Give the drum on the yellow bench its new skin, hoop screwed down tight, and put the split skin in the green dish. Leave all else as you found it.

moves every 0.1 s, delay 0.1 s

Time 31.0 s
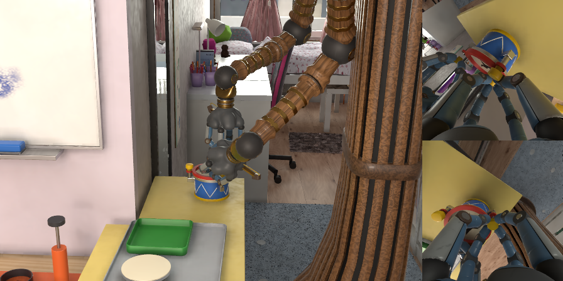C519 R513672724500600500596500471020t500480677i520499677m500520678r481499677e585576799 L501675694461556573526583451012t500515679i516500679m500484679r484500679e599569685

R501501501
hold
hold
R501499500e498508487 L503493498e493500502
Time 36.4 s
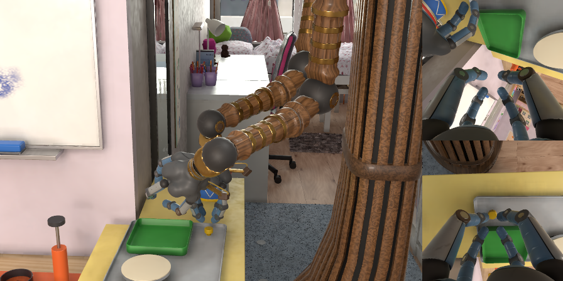C519 R499680632495600495424494435023t500480679i523500680m500522680r477500680e580591711 L469653600449561560534579448041t500530679i530500679m500470679r470500679e577593638

R503449508489497508500t500502499i498500499m500497499r503500499 L504502531487511506500
R505453514489497508500t500503499i496500498m500496498r504500498 L504502535485513506500e505498509
R506469526490497508500t500509497i488500495m500488495r512500495 L504502536484514506500e506497510
R507485537491498507500t500515492i479500488m500479488r521500488 L504502535484514505500e508498507
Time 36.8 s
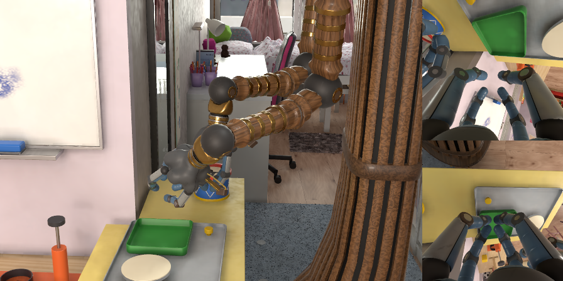C519 R500659636484597480429474434011t500485678i516500677m500516677r484500678e585595733 L470654613453569555516568429041t500530679i530500679m500470679r470500679e582590649

R509495543491498507500t500498501i502500501m500502501r498500501 L504502537484516505500e510498504
R510501545491497507500t500498501i502500501m500502501r498500501e514496552 L505502541483518506500e512498503
R511504547491497508500t500496502i505500503m500505503r495500503 L505503543482519506500e513498502
R511505548490498508500 L505503544483520505500e513499499
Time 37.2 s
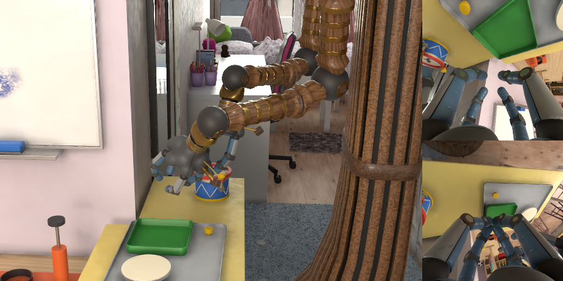C519 R503656653474591467436459436007t500486677i513500677m500513676r487500677e592592763 L472655629460578547490548413041t500530679i530500679m500470679r470500679e591587655

R511504549490497508500t500498501m500502502 L505502544483521504500e511500495
R511504550490497509500 L505503546483522504500e508500496
R512505552490497509500 L505503548483523504500e504499501
R512506554490497509500 L506503549483525503500e501501496
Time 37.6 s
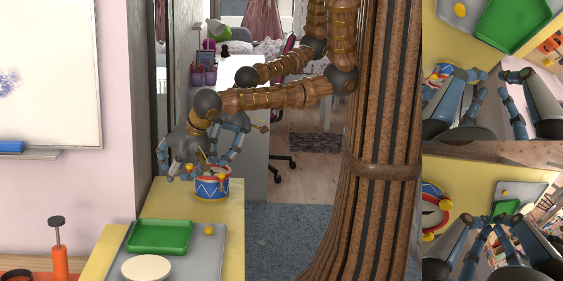C519 R508657674465582454444442440012t500484678i516500678m500516679r484500678e601580791 L474656648468587538458523412041t500530679i530500679m500470679r470500679e597586657

R512506555489497510500 L506503551483526502500e499506485
R512506552489498510500 L505503548484526501500e494509478
R511506548491498509500 L505503544486525500500
R510506547492498509500 L504503543488524499500
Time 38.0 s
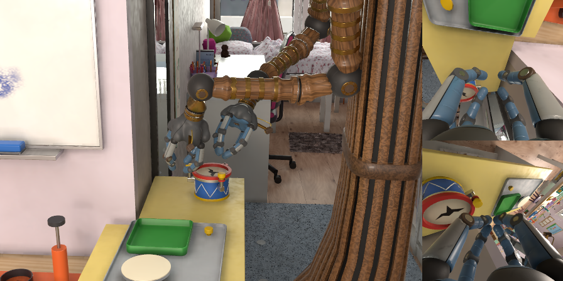C519 R512658696456569442455427448012t500484678i516500678m500516679r484500678e606564813 L477657669478594525426501432041t500530679i530500679m500470679r470500679e596588650

R511506548492498509500 L503503545489525499500
R510507545492498507500 L503503544490524499500
R505509529495499504500 L503502533493518498500
R501511512 L501501522497511498500
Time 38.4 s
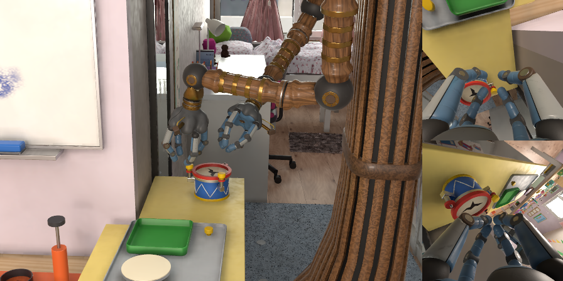C519 R515660715450557434465418455012t500484678i516500678m500515679r484500678e600552825 L479659687487598514407493463041t500530679i530500679m500470679r470500679e580594634

R500511504 L498499518499508499500
R500511504 L499499518499508499500
R500512504 L500501517498508498500e462499468
R499512504 L500502517498508497500e463496475
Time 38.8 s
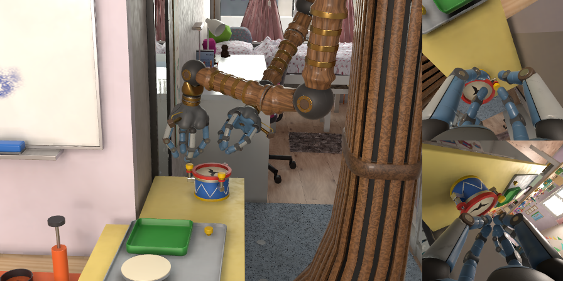C519 R515664717450556434466417456012t500484678i516500678m500515679r484500678e598553824 L480659693489599510403492476041t500530679i530500679m500470679r470500679e562594619

R499512504 L500501518498509497500e467494483
R499513503 L502501520498510497500e464492485
R499513499 L504501524497512496500e458488488
R498513496 L503501525496514496500e455484494
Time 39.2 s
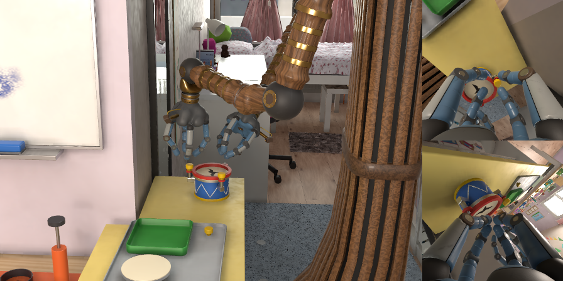C519 R514669718450556434466417456012t500484678i516500678m500515679r484500678e595556822 L480660700493600506401494491041t500530679i530500679m500470679r470500679e540589614

R498513496 L503501525497514496500e459483499
R499513499 L502502523498512496500e470486502
R500511499 L502501519498510496500
R501508500 L502500512
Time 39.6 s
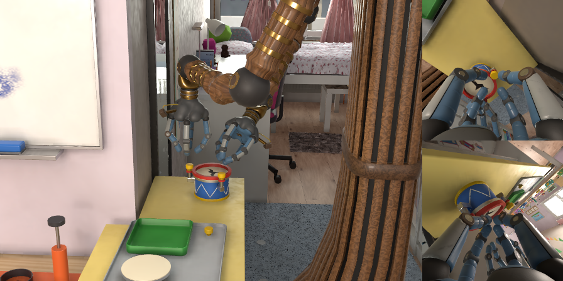C519 R513674716450556434466417456012t500484678i516500678m500515679r484500678e593559819 L481660709499600500401499511041t500530679i530500679m500470679r470500679e523581619

L502500506501502499500
R502502501t500499501
L501501501
hold
